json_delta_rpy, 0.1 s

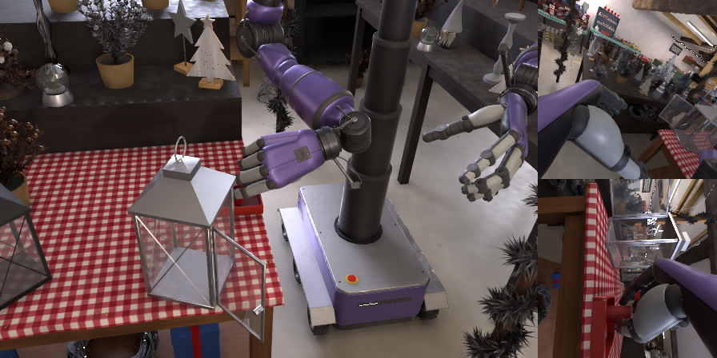R 406 -550 69, -44 -69 -58, 69 -67 28, 6, tips 26 53 218, 39 113 222, 10 58 152, -18 66 103, -38 66 96. L 558 -59 217, -1 -88 -47, -100 2 0, 168, tips 26 18 216, 37 -182 218, 7 -183 219, -22 -184 213, -49 -181 180. Camera 1422 -672 819, -80 16 -58, 18 98 2

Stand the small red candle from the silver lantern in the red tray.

{"right": {"position": {"x": -0.8, "y": 0.0, "z": -1.6}, "grip": 0.00}}
